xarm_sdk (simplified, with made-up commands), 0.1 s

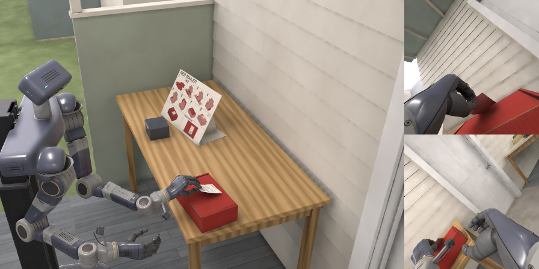R 388 -278 907, 67 73 -8, 74 -68 0, 41, tips 15 19 125, 21 74 126, 4 75 125, -12 75 122, -27 77 109. L 599 -44 915, 85 32 -42, -40 -15 -91, 0, tips 15 -42 123, 20 -53 125, 5 -52 124, -12 -48 120, -28 -51 109. Base. Camera 388 -1496 2085, 13 84 -52, 99 -15 0
right.set_servo_cartesian([388.2, -277.5, 906.6, -179.8, -85.2, 47.2])
right.set_gripper_position(360)
right.move_thumb(15.1, 18.9, 124.6)
right.move_index(21.1, 74.2, 125.5)
right.move_middle(4.4, 74.9, 125.1)
right.move_ring(-12.3, 74.9, 121.7)
right.move_little(-27.5, 76.6, 109.3)
left.set_servo_cartesian([599.0, -44.2, 915.2, -115.1, -0.1, -69.2])
left.set_gripper_position(0)
left.move_thumb(15.2, -42.0, 123.4)
left.move_index(20.3, -53.2, 124.7)
left.move_middle(4.6, -51.8, 124.2)
left.move_ring(-12.3, -48.4, 120.5)
left.move_little(-27.9, -50.7, 109.2)
base.move(0.0, 0.0, 0.0)

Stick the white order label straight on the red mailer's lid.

right.set_servo_cartesian([388.2, -277.6, 906.6, -180.3, -85.2, 47.7])
right.set_gripper_position(364)
right.move_thumb(14.7, 18.3, 124.5)
right.move_index(21.3, 74.7, 125.6)
right.move_middle(4.4, 75.0, 125.2)
right.move_ring(-12.4, 74.7, 121.7)
right.move_little(-27.4, 76.5, 109.3)
left.set_servo_cartesian([598.3, -43.0, 915.4, -115.2, 0.0, -69.7])
left.move_thumb(16.1, -54.1, 118.6)
left.move_index(19.9, -45.1, 121.3)
left.move_middle(4.8, -46.1, 121.0)
left.move_ring(-12.0, -47.6, 119.7)
left.move_little(-27.9, -51.5, 109.2)
base.move(-0.2, 0.1, 0.0)
